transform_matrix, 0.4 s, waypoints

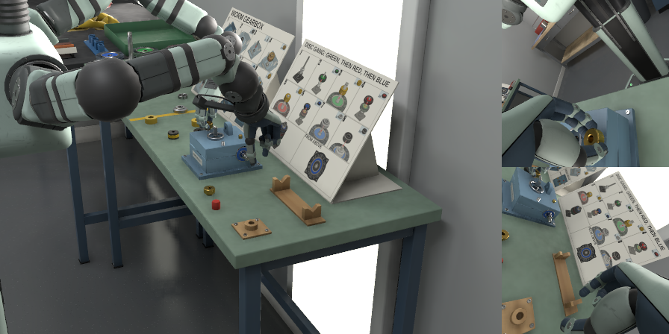R 449 -311 172, 0 -1 -100, 82 58 0, 20, tips 13 16 105, 13 62 105, 5 37 62, -9 34 55. L 486 85 96, 0 -1 -100, 74 67 0, 18, tips 15 -24 104, 20 -54 105, 5 -55 105, -8 -37 47. Base. Camera -52 -1400 695, 37 83 -42, 92 -40 1
right matrix: -0.575 0.818 -0.002 0.449 0.818 0.575 -0.006 -0.311 -0.004 -0.005 -1.000 0.172; gripper: 0.020; thumb: 0.013 0.016 0.105; index: 0.013 0.062 0.105; middle: 0.005 0.037 0.062; ring: -0.009 0.034 0.055
left matrix: -0.668 0.744 0.002 0.486 0.744 0.668 -0.005 0.085 -0.005 -0.002 -1.000 0.096; gripper: 0.018; thumb: 0.015 -0.024 0.104; index: 0.020 -0.054 0.105; middle: 0.005 -0.055 0.105; ring: -0.008 -0.037 0.047
base: 0.000 0.000 0.000

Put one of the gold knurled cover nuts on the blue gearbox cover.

right matrix: -0.575 0.818 -0.002 0.449 0.818 0.575 -0.005 -0.312 -0.003 -0.004 -1.000 0.171; index: 0.013 0.063 0.105; ring: -0.009 0.034 0.054
left matrix: -0.260 0.966 -0.003 0.487 0.966 0.260 0.000 0.083 0.001 -0.002 -1.000 0.094; gripper: 0.019; index: 0.020 -0.055 0.105; middle: 0.005 -0.056 0.105
